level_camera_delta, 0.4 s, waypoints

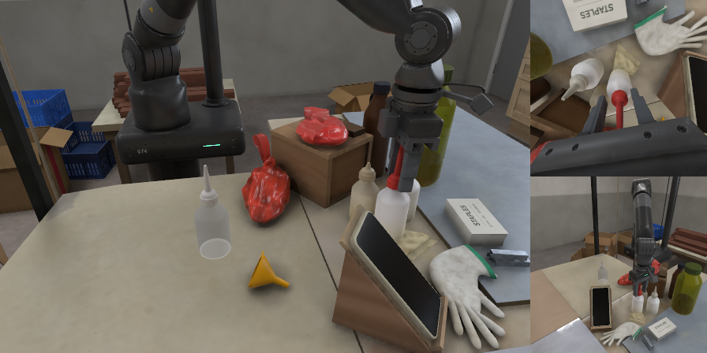R 215 308 533, -1 100 1, 3 1 -100, 44. Camera 435, -1 49 87, 100 3 0

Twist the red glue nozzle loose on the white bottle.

R497504500
